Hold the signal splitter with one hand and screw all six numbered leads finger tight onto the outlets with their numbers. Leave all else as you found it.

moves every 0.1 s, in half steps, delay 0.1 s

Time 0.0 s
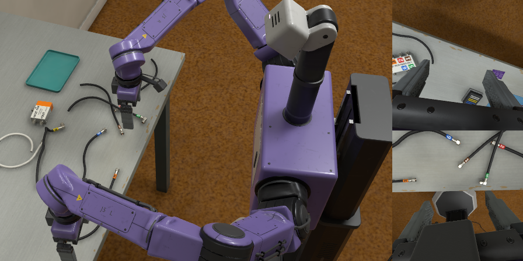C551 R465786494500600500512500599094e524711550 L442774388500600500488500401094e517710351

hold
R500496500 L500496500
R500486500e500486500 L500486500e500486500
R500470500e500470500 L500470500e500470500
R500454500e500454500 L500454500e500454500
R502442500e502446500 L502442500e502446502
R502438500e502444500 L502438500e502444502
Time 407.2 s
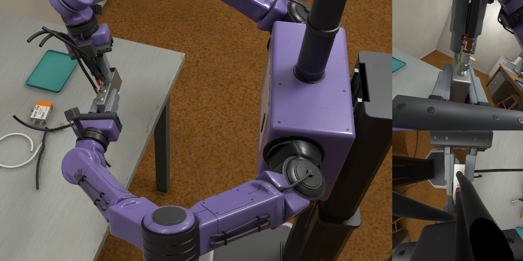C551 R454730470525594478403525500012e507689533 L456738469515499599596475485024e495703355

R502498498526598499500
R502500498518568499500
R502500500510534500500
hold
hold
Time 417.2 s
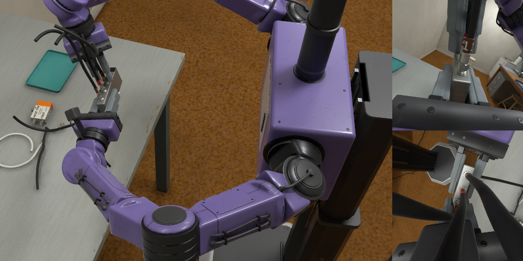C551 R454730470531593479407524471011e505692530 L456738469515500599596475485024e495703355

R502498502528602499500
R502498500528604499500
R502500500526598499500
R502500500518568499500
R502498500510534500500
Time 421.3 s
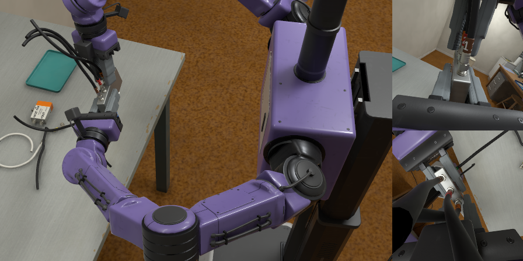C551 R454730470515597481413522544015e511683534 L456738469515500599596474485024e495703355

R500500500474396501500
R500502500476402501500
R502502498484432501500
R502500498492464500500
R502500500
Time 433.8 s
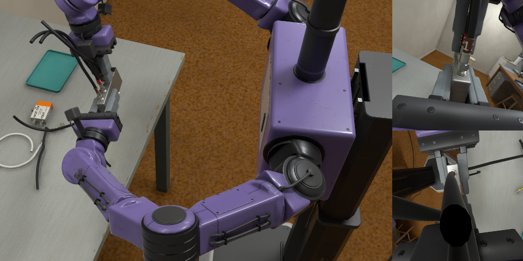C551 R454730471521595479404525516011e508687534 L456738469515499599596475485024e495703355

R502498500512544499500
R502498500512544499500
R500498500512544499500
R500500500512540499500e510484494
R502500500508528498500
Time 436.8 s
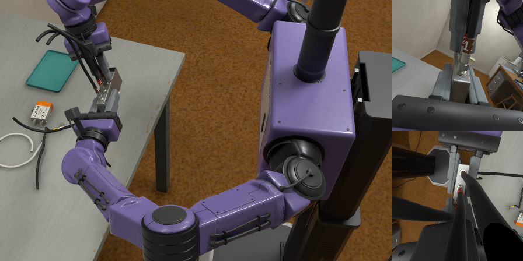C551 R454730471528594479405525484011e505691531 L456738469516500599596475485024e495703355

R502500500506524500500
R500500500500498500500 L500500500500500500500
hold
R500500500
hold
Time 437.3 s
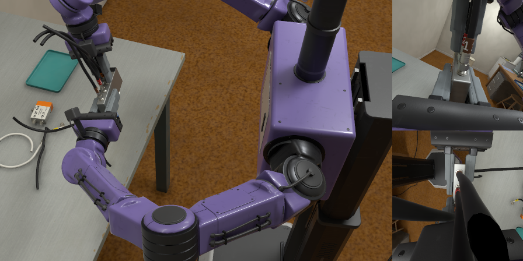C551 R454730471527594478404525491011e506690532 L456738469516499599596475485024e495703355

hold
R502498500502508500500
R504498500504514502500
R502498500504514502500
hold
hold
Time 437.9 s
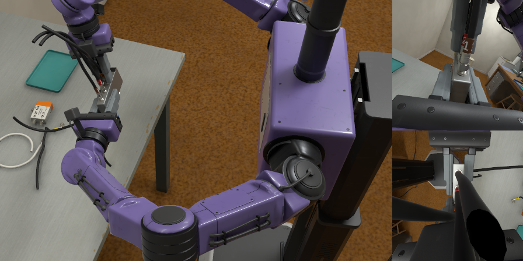C551 R454730471525594478403525497011e507689533 L456738469516499599595475484024e495704355

hold
R502498500500502500510
R502498500500502500504
hold
hold
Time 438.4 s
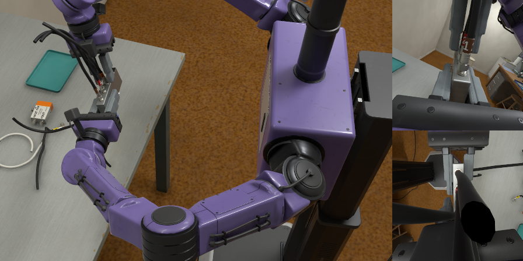C551 R454730471524594478403525498015e507689534 L456738469516499599596475485024e495704355

hold
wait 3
R500498502498500498503
R498496504494502498503
R496492508488504499500
R495484514484504499500
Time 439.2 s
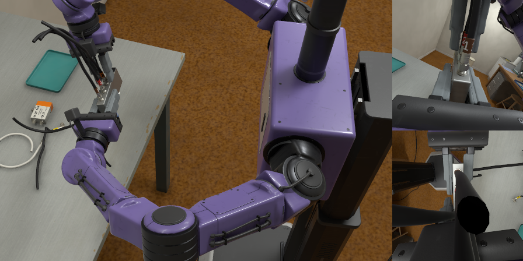C551 R454729471525594476403525499018e507689534 L456738469516499599596475485024e495704355

R493476522484504499500
R492466536
R488462553500502500500
R473468571510506504500
R452484586516514505500e500496496
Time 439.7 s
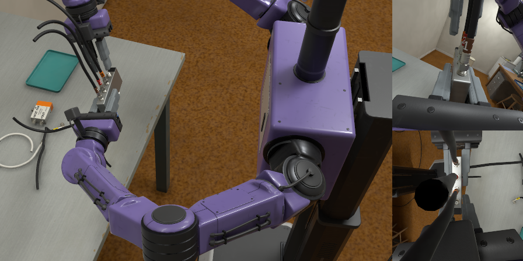C551 R452724477525591468403526499018e508689538 L456738469516500599595474485024e495703355

R420506588519530511500e489510488
R392530583517544515500
R377552574513556521500
R379572563509560524500
R398596547505564526500
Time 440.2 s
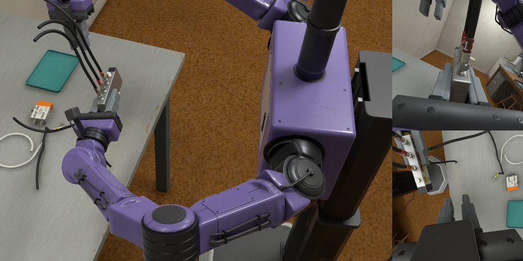C551 R434726494511596474405517524018e506691535 L456738469516500599595474485024e495703355

R419620534501564526500
R441640525497564528500e511534566
R455650518493562528500e517538569
R467656513489562529500e517538563
R476656509485560529500e514536551
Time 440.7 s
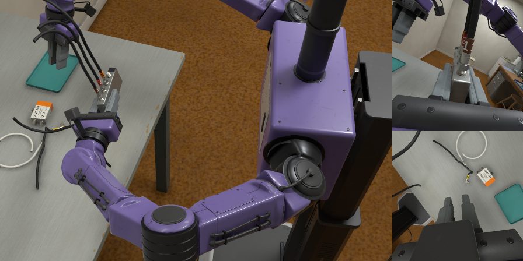C551 R417752502481595477425502566018e506699543 L456738469516500599595475485024e495703355

R486658507485554525500e510540538
R494658504485544521500
R492654500489530515500
R490644496492516510500
R486614493
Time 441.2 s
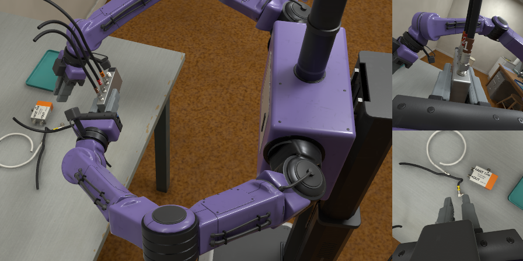C551 R413786504458588479455499589018e507708549 L456738469516500599596475485024e495703355

R488582493
R492544492
R498520494
hold
L502498500
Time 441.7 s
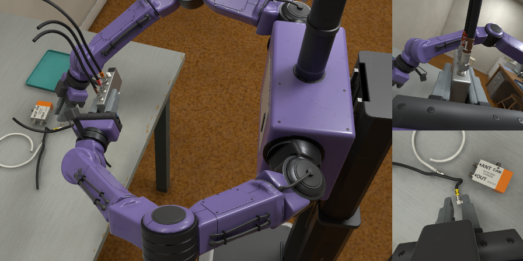C551 R411803503456587479457500590018e504717545 L456738469516500599595474485024e495703355

R500500500
hold
R494508498504500494500
R490516494505502486500
R482530491511502477500
R477538487513502471500
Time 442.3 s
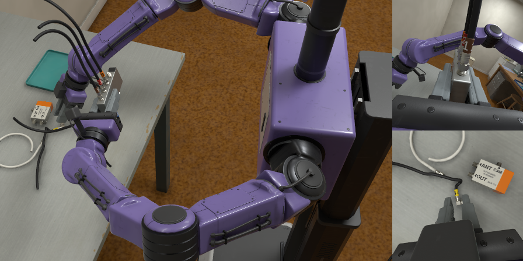C551 R410804503458589481457499590018e502719542 L456738469516500599596475485024e495703355

R479542485511500475500
R485540487505500484500
R492532492
R494522498
R496512500
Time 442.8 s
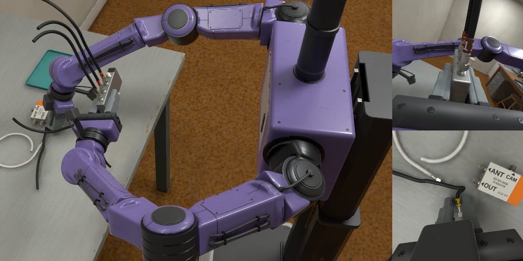C551 R406813500473595486458501591018e498732524 L456738469516500599595474485024e495703355

hold
hold
hold
hold
hold
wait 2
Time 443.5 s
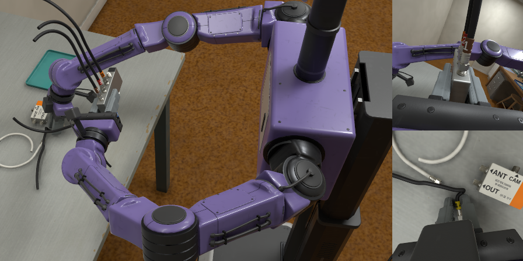C551 R405814500472595487458500591018e499734521 L456738469516500599595474485024e495703355

R500498500
hold
hold
R500498500500500500482
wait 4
R500498500
R500494500
R502486502
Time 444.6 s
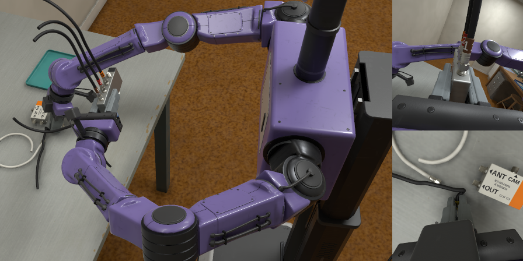C551 R405814500472595487458500591007e499734521 L456738469516500599595475485024e495703355

R509478514
R517474529
R530476547e514456585
R539478560
R545482568
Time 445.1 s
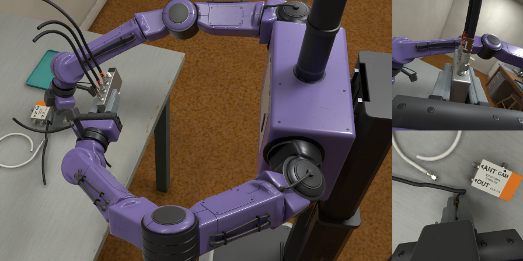C551 R407810504472595487458500591007e499728530 L456738469516500599595474485024e495703355

R547482572
R547482570
R545480568
R539466560
R530444547
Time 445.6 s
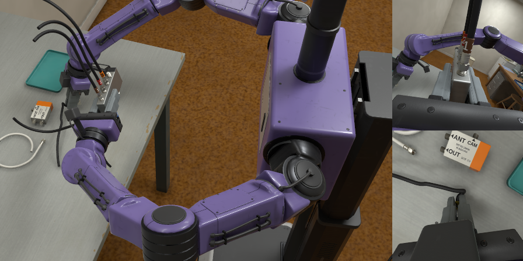C551 R417806519472595487458500591007e505719549 L456738469516500599595475485024e495703355

R519416527e528454537
R512390509e529446529
R508370494e527440519
R509356486e525434511 L500498498500496502500
R509350482e522434503 L500498500500492506500
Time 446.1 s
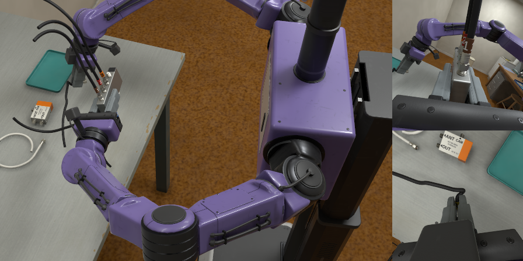C551 R421785525472595487458500591007e513705558 L456738469516500599595475485024e495703355

R511346479e522436499 L498498500501486512500
R511346479498502500500e522440497 L498498500501480516500
R511346477492504500500 L496498500501474520500
R513350469476510503500 L494498498501470522500
R514356461454520504500 L494498498501468522500
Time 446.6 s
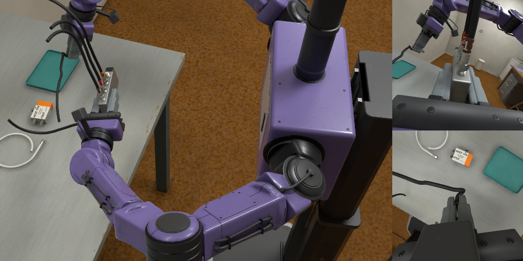C551 R423755521471595486459501591007e518694558 L455738469504500600598483496024e497704351

R516364447430530505500e542492538 L494498498499470522500
R519370439410536502500e548512552 L496500500499474518500
R525378427396538499500e551528560 L498500500499482514500
R532388416390534493500e551538560 L498498500498488510500
R542408404387530489500e549550558
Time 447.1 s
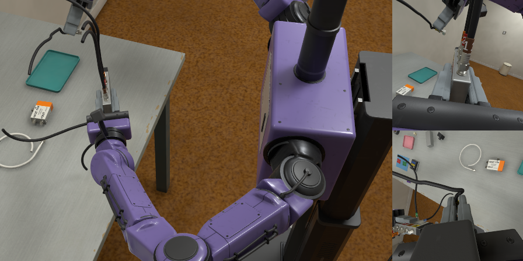C551 R427726509462577448478547586007e527692566 L454738469483500599599498517024e501711345

R551432394389524485500e540564552
R559460391399516484500
R563482393417510486500
R560496407444506490500
R549504428468502493500
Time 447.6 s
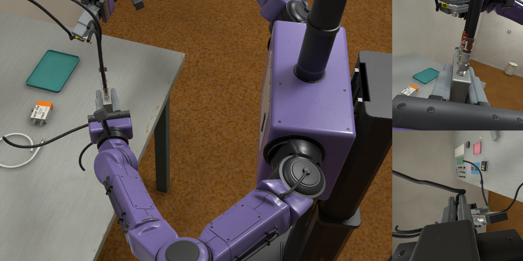C551 R439713487456526414498595531007e535704577 L454738469481500598598500519024e502712344

R532504453
hold
R506502492
hold
hold
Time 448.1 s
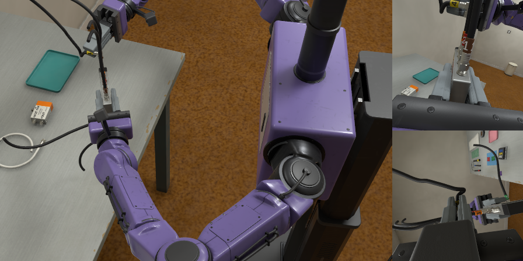C551 R445713477455516412501599517007e536707578 L454738469481500598598500519024e501712344

hold
hold
hold
hold
hold
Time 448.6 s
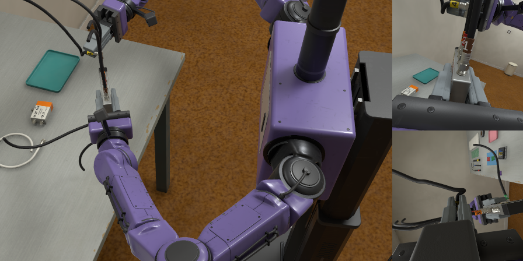C551 R445713477455516412501599517007e536707578 L454738469481500598598500519024e501712344

hold
hold
hold
hold
hold
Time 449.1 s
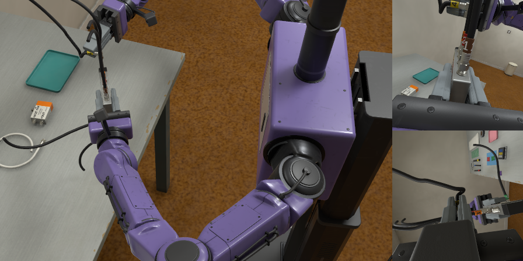C551 R445713477455516412501599517007e535707578 L454738469481500598598500519024e501712344

hold
hold
hold
hold
hold
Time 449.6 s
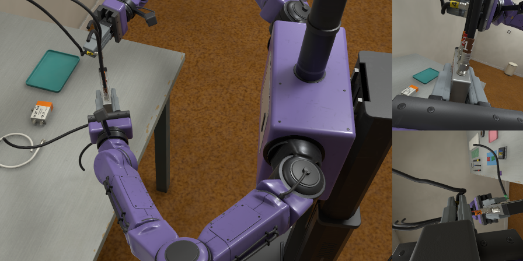C551 R445713477455516412501599517007e535707578 L454738469481500598598500519024e501712344

hold
hold
hold
hold
hold
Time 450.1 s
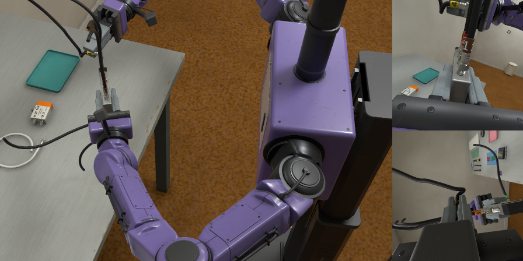C551 R445713477455516412501599517007e535707578 L454738469481500598598500519024e501712344

hold
hold
hold
hold
hold
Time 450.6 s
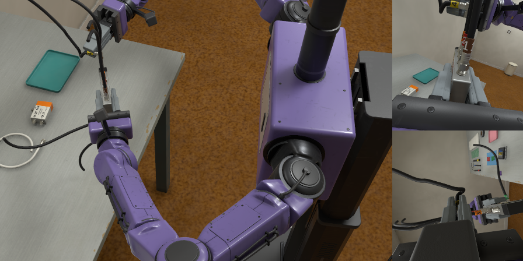C551 R445713477455516412501599517007e535707578 L454738469481500598598500519024e501712344

hold
hold
hold
hold
hold
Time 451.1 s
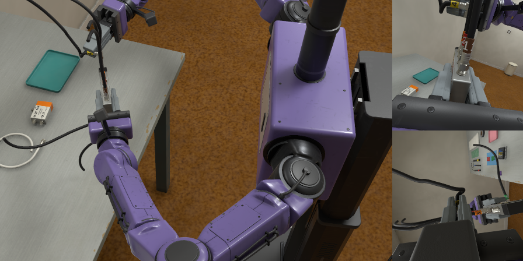C551 R445713477455516412501599517007e535707578 L454738469481500598598500519024e501712344

hold
hold
hold
hold
hold
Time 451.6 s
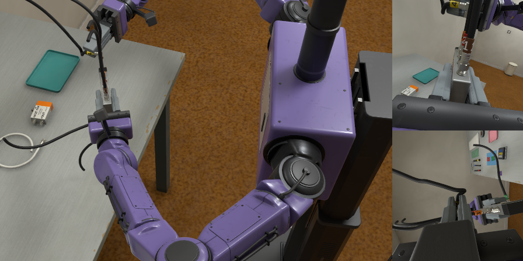C551 R445713477455516412501599517007e535707578 L454738469481500598598500519024e501712344

hold
hold
hold
hold
hold
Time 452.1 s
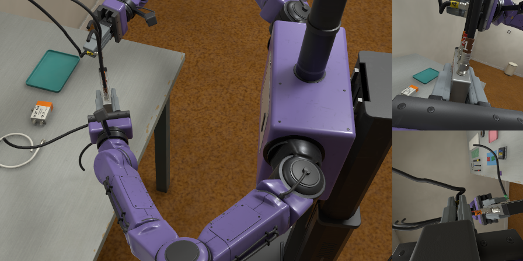C551 R445713477455516412501599517007e535707578 L454738469481500598598500519024e501712344

hold
hold
hold
hold
hold
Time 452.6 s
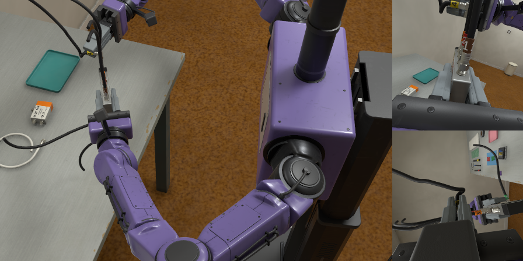C551 R445713477455516412501599517007e535707578 L454738469481500598598500519024e501712344

hold
hold
hold
hold
hold
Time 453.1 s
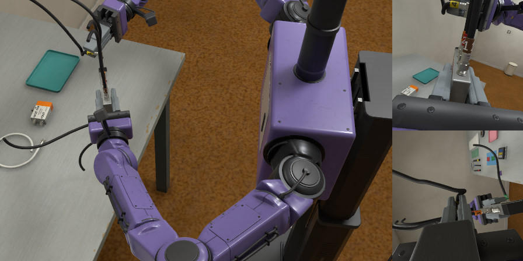C551 R445713477455516412501599517007e535707578 L454738469481500598598500519024e501712344

hold
hold
hold
hold
hold
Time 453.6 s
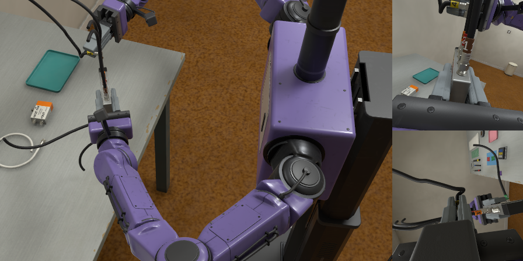C551 R445713477455516412501599517007e535707578 L454738469481500598598500519024e501712344

hold
hold
hold
hold
hold
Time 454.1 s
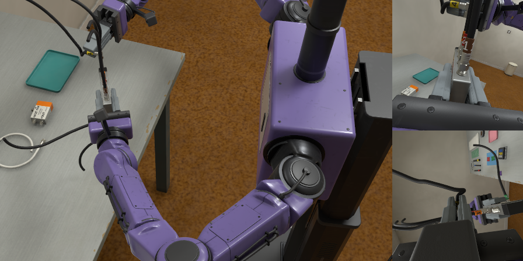C551 R445713477455516412501599517007e535707578 L454738469481500598598500519024e501712344

hold
R502508500500502500500
R502518502
R502528502
R500534504500502500500
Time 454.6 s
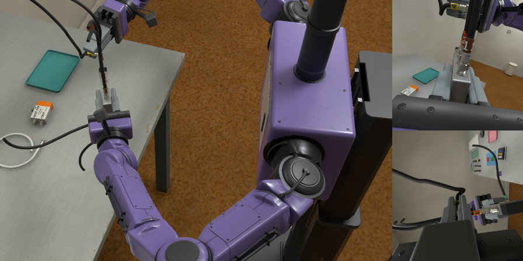C551 R445715477455516412501599517007e536708578 L454738469481500598598500519024e501712344

R500534502
R500530502
R502518500
hold
hold
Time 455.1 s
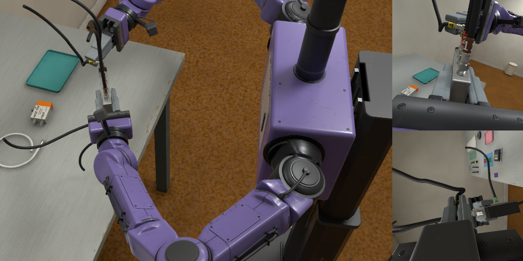C551 R445721477454516413501599517007e536711579 L454738469481500598598500519024e501712344

hold
hold
hold
hold
hold
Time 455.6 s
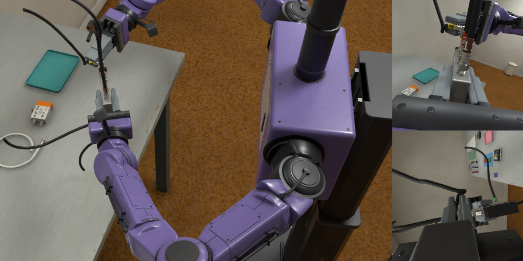C551 R445721477454516413501599517007e536711579 L454738469481500598598500519024e501712344

hold
hold
hold
R502506498
R502512496
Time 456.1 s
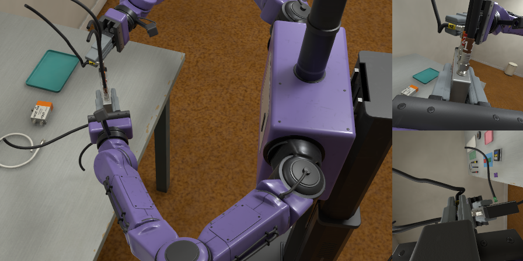C551 R445721477454516413501599517007e536711579 L454738469481500598598500519024e501712344

R502516496
R502516498
R502516500
R502514502
R500510502
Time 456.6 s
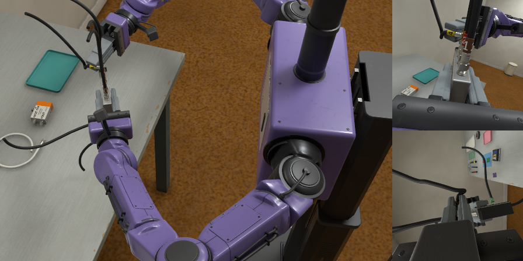C551 R446725477454516413501599517007e535713579 L454738469481500598598500519024e501712344

hold
hold
hold
hold
hold
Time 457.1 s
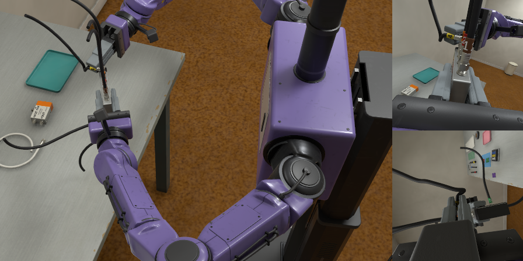C551 R445726477454516413501599517007e535714579 L454738469481501598598500519024e501712344

R502500500
hold
hold
hold
hold
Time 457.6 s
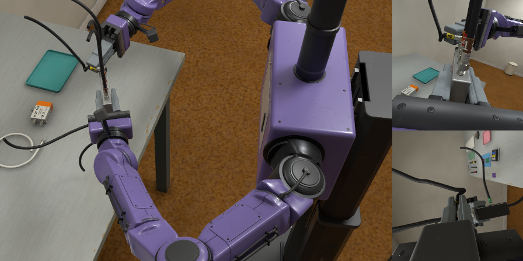C551 R446726477454516413501599517007e536713579 L454738469481501598598500519024e501712344

R500500500500500500510
R500500500500500500509
hold
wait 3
R504498504
R506496510
